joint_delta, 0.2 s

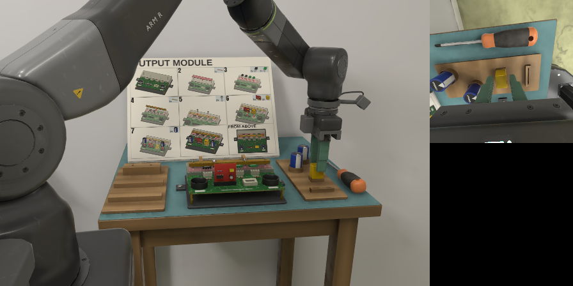R joints 52 62 58 0 60 43, 406 -549 51, 0 0 -100, -100 10 0, 32. Torso joints 455. Base. Camera -345 -162 360, 94 -18 -30, -19 -98 0

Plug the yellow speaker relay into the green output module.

R500507501500492500500 B500500500
